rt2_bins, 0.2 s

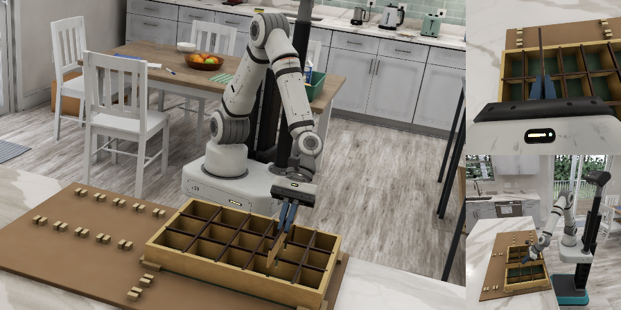R 474 411 143, 67 13 -73, 19 -98 0, 5. Base. Camera 1666 880 835, -82 -44 -38, -50 86 11

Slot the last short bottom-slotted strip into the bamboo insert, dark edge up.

0 128 130 124 128 128 128 254 128 128 128
